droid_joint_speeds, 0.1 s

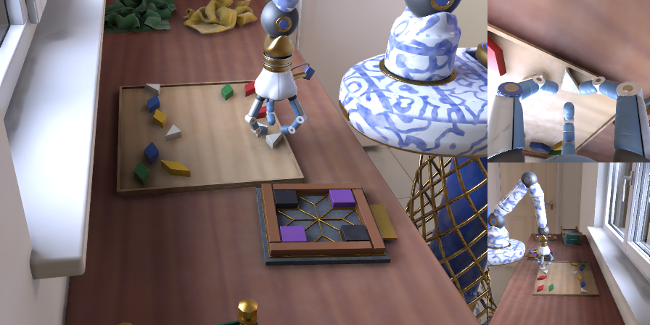R joints 6 34 1 138 -4 9 -86, 361 -22 41, 0 0 -100, 9 100 0, 35, tips 0 -26 133, 22 13 133, -22 13 133. Torso joints 566. Base. Camera 640 1050 667, -17 -82 -54, -98 18 3

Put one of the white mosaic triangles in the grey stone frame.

[-0.01, 0.20, -0.02, -0.04, -0.02, -0.16, 0.01, 0.78, 0.000, -0.025, 0.008, 0.036, 0.016, 0.020, -0.026, 0.016, 0.019, 0.000, 0.000, 0.000, 0.00]
